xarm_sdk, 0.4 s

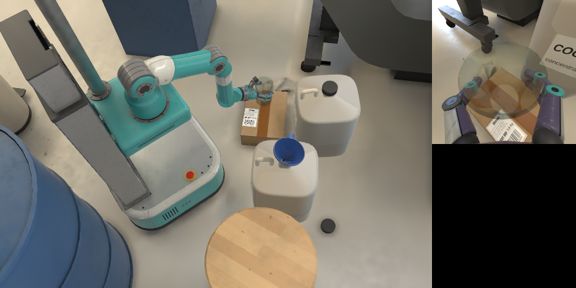R 561 -6 264, 86 -1 -50, -1 -100 0, 67, tips 0 -42 122, 10 38 123, -10 40 123. Camera -82 -907 1857, 17 44 -88, 83 -54 -11
arm.set_servo_cartesian([560.8, -6.5, 264.1, 179.8, -59.8, -0.6])
arm.set_gripper_position(536)
arm.move_thumb(0.0, -42.0, 121.5)
arm.move_index(9.7, 37.9, 123.1)
arm.move_middle(-9.7, 40.3, 123.1)

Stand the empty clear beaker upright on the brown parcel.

arm.set_servo_cartesian([560.8, -6.4, 227.2, 179.8, -59.9, -0.6])
arm.set_gripper_position(416)
arm.move_thumb(0.0, -15.3, 117.7)
arm.move_index(9.7, 14.1, 119.2)
arm.move_middle(-9.7, 15.3, 119.2)
